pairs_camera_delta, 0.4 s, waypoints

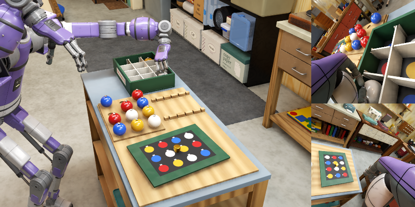R -268 -122 992, 2 85 53, 96 13 -26, 96, tips 15 -12 123, 21 106 124, 4 106 125, -13 107 122. L 39 -155 1662, 22 88 41, 36 -47 81, 0, tips 17 -35 106, 19 -56 108, 7 -44 63, -10 -42 56. Base. Camera 825, -2 -85 -53

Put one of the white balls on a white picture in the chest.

L: position x=+0 y=+13 z=+8 rotation rx=+0.0 ry=+0.2 rz=+0.1 grip=+1 thumb thumb_x=+1 thumb_y=-6 thumb_z=-3 index index_x=+1 index_y=+5 index_z=-2 middle middle_x=+0 middle_y=+0 middle_z=+0 ring ring_x=+0 ring_y=+0 ring_z=+0
